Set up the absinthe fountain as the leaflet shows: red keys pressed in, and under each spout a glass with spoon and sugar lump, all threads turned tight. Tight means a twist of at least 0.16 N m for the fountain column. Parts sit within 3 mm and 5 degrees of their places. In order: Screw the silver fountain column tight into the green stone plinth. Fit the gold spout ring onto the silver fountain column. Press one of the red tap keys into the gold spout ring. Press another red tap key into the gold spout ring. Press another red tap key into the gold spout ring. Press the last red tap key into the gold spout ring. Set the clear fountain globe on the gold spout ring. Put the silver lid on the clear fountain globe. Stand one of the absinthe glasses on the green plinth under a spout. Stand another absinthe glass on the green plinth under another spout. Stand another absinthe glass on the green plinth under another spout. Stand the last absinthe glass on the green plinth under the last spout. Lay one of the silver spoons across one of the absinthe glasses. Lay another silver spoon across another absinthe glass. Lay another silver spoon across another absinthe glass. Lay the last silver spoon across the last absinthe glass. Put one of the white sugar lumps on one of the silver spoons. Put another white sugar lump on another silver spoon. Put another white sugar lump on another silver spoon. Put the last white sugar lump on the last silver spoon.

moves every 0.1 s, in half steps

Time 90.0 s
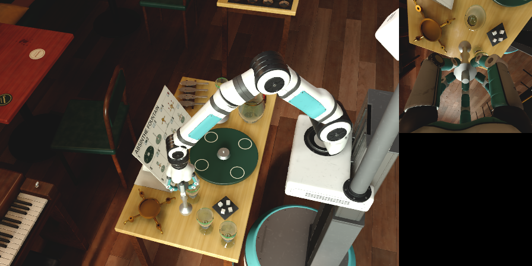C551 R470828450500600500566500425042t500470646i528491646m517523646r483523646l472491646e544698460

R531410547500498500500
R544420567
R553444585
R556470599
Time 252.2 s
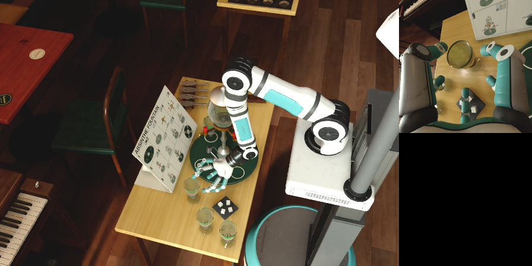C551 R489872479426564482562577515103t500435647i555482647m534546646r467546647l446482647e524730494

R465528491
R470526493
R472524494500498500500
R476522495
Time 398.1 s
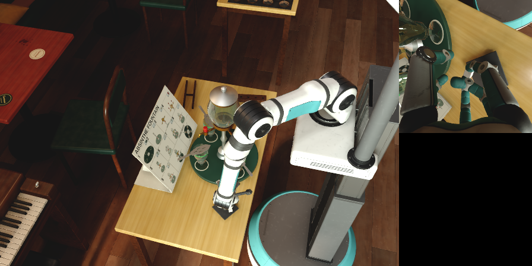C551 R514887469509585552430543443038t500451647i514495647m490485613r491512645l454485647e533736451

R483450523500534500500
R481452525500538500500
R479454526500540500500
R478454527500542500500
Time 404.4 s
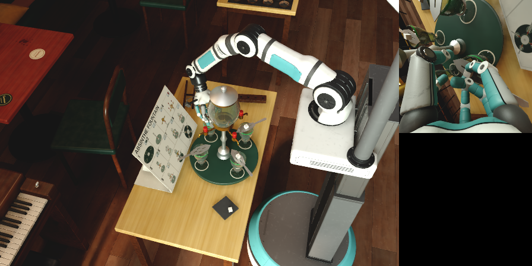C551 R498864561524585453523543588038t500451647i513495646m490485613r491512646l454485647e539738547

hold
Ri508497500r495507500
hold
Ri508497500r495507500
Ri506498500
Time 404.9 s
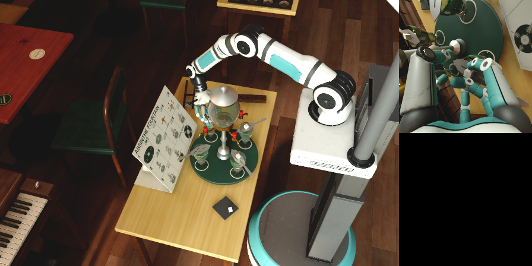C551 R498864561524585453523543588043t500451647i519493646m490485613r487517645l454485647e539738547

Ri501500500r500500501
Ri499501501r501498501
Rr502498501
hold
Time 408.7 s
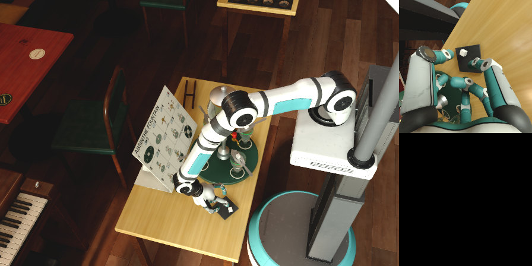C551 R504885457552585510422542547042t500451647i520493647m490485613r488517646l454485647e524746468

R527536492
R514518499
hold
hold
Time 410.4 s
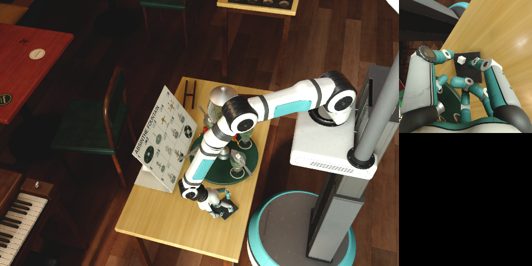C551 R507890456552585510422542546042t500451647i520493647m490485613r488517646l454485647e524749466

R522502506499500498500
R542508508
R546514508
R540520507
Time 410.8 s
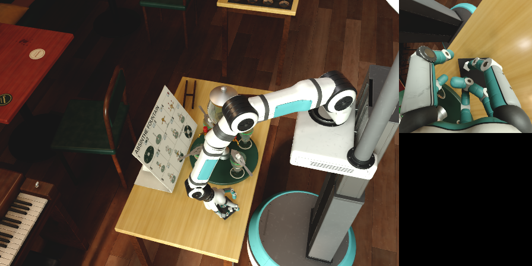C551 R515893458552585510422543546042t500451647i520493647m490485613r488517646l454485647e524748466

R528524507
R515524503
R506516501
R503504500498500501500
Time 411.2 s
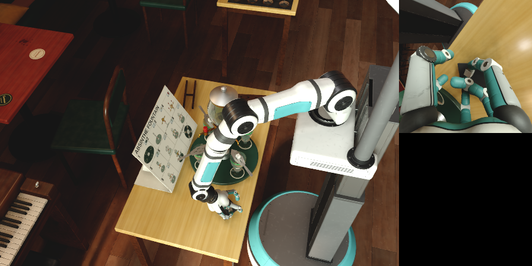C551 R517897458552585510422543546042t500451647i520493647m490485613r488517646l454485647e524751466

hold
hold
Ri494502500r504495500
hold
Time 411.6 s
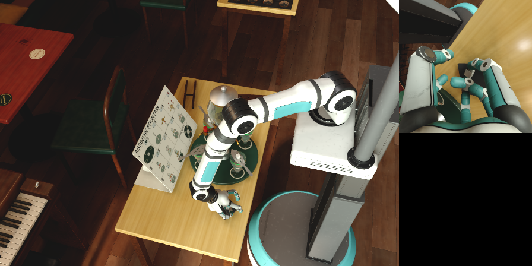C551 R518897458552585509422543545041t500451647i518494647m490485613r489515647l454485647e524751466

hold
hold
Ri497501499r501498500
Ri496502498r502497499
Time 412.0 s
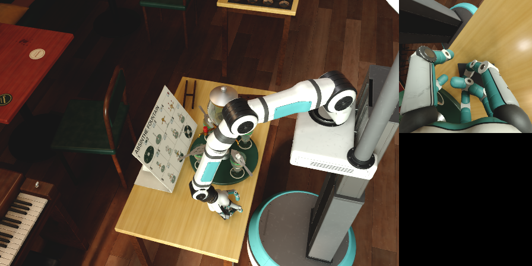C551 R518897458552585509422543545039t500451647i515495647m490485613r491513647l454485647e524751466

Ri495502497r503495499
Ri494503497r504495498
Ri494503497r505494497
Ri494504497r506495496
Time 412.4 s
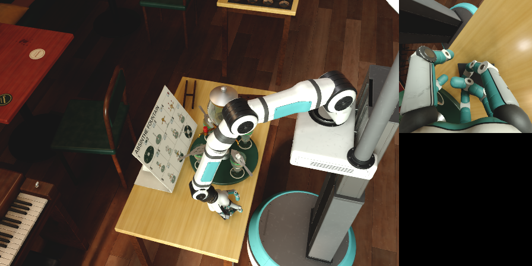C551 R518897458552585509422543545038t500451647i514495647m490485613r491511648l454485647e524751466

hold
hold
R500478503
R495456506500498500500
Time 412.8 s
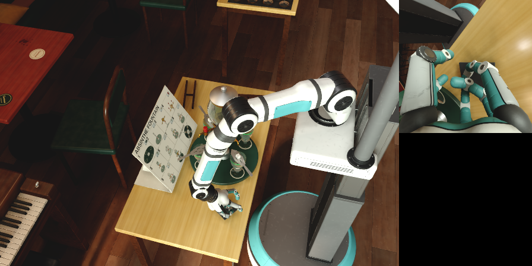C551 R517894458552585509422543545038t500451647i514495647m490485613r491511647l454485647e524749466

R485444517500496500500
R475444527500494500500
R457446543500490500500
R439446559500486500500
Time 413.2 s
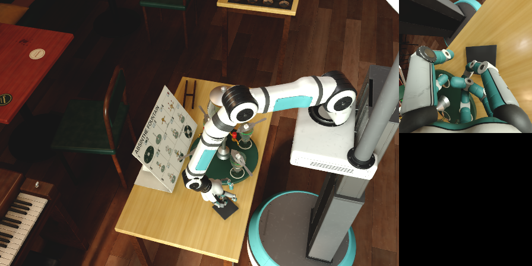C551 R509882466551585512419543540038t500451647i514495647m490485613r491511647l454485647e524740470

R428446570500482500500
R424446575502482499500
R423446577502482499500
R424446578500480500500
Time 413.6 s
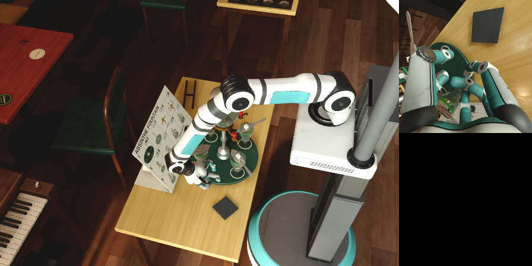C551 R492871482550585519415544529038t500451647i514495647m490485613r491511647l454485647e523737479

R425444580500480500500
R428444580501482502500
R436446581501484502500
R449450582503486500500
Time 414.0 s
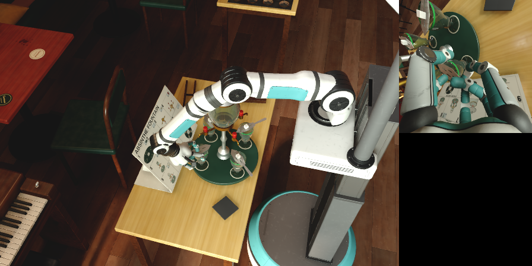C551 R476859500547585525412543517038t500451647i514495647m490485613r491511647l454485647e522736488

R475466577
R505488569500498500500
R536510560500502500500
R556524550500504500500
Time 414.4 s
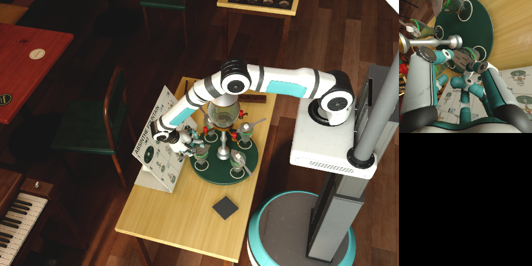C551 R479858515547585526412544517038t500451647i514495647m490485613r491511647l454485647e522734496

R554522537
R541514524
R524508512
hold
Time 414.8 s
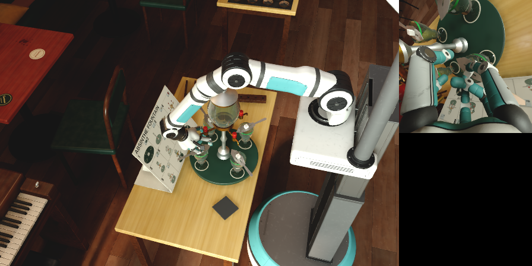C551 R486862519547585526412543517038t500451647i514495647m490485613r491511647l454485647e523731499

hold
hold
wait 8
R501500502500496500500
R500504500500492500500
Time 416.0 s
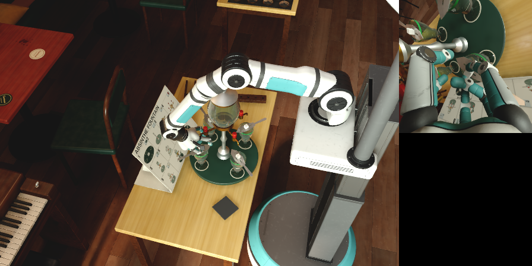C551 R486862519546585527411544516038t500451647i514495647m490485613r491511647l454485647e523731499

R500508500
R503512500
R504508502500498500500
hold
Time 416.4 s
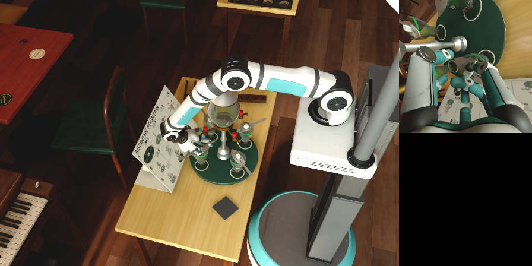C551 R485864519546584528411544513037t500451647i514495647m490485613r491510647l454485647e523732498

hold
Ri505498500r497504500
Ri508497500r495507500
Ri508497500r495507500
Ri506498500
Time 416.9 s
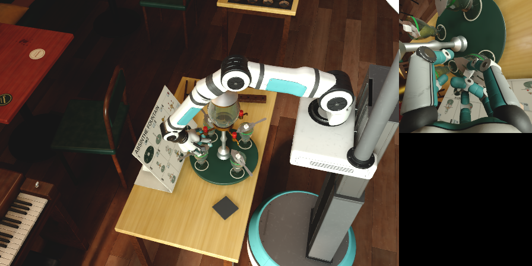C551 R486864519546584528411544513041t500451647i519493647m490485613r487515647l454485647e523733498

Ri501500500r500501500
Ri498501500
Rr502499500
Ri498501500
hold
Ri500501500
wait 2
R491486494
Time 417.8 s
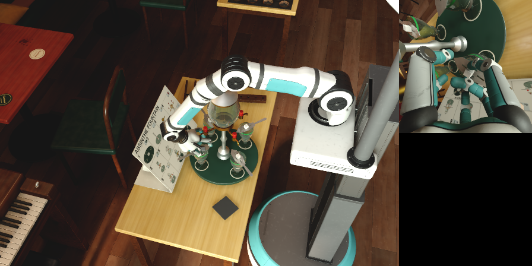C551 R486864519546584528411544513042t500451647i519494647m490485613r488516647l454485647e523732498

R477472487
R461464475
R451460462501498502500
R453448445500496503500
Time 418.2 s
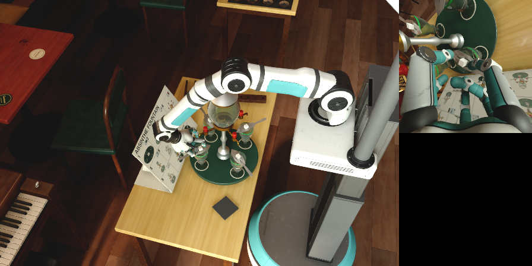C551 R477857514545585528411543513042t500451647i519494647m490485613r488516647l454485647e522733495

R463434432500496503500
R485430434500500500500
R505436444
R514450459499504498500
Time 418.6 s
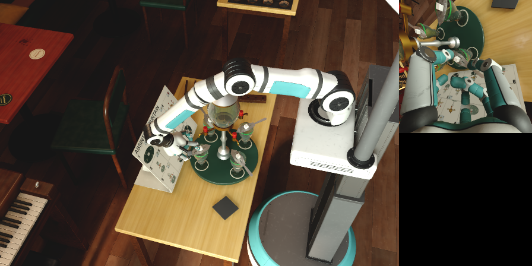C551 R473843499544585529410543512042t500451647i519494647m490485613r488516647l454485647e525726487

R512464473
R506482488
R503494498
R503498500
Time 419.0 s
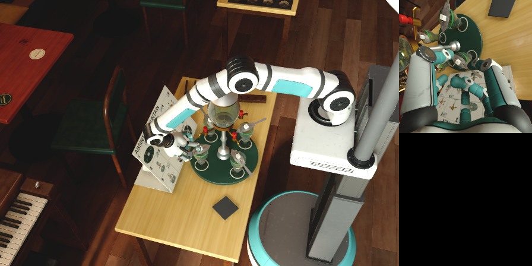C551 R474838495545585528411543513042t500451647i519494647m490485613r488516647l454485647e526722486

hold
Rr500501500
Rt500494502i509497503m506508513r494508503l494498501
Rt500481504i531490507m524532534r481527507l482494503
Rt500470502i553483504m548566538r468545504l469490502
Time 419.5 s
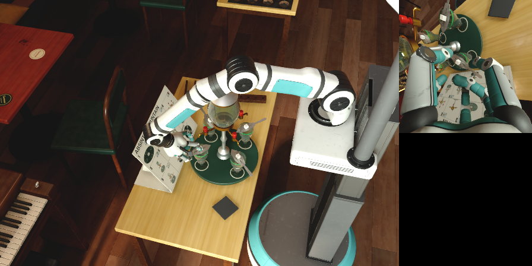C551 R474838495545585528411543513046t500445649i528491650m495493626r483524650l448483648e526722486

Rt500466498i557481497m557579522r465548497l467489499
Ri542486493m544562504r474535493l476492497
Rt500486497m525535493r486519493l488496497
hold
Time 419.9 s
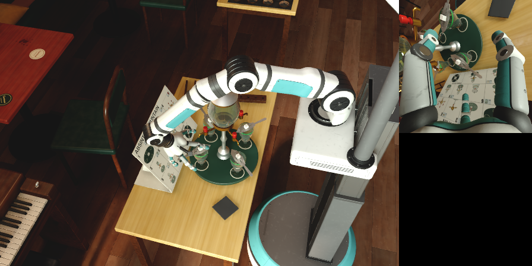C551 R474838495545585528411543513156t500411647i583473648m549568649r449570648l416472648e526722486

hold
hold
Rt500501500
hold
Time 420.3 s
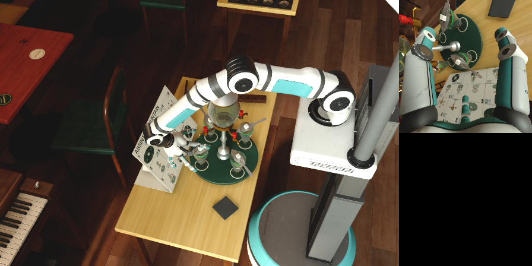C551 R474838495545585528411543513158t500409647i586472647m553573647r447573646l415472647e526722486

hold
hold
hold
hold
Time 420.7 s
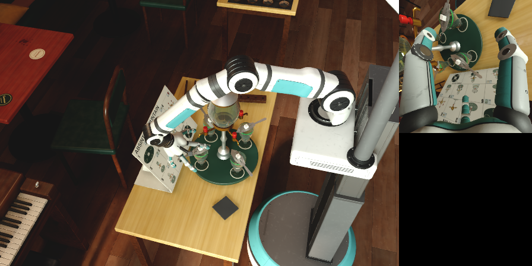C551 R474838495545585528411543513158t500410647i586472647m553573647r447573646l415472647e526722486

hold
hold
hold
hold
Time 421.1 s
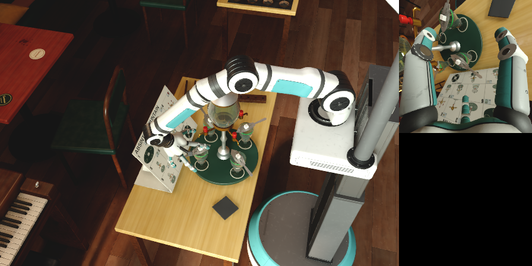C551 R474838495545585528411543513158t500410647i586472647m553573647r447573646l415472647e526722486

done
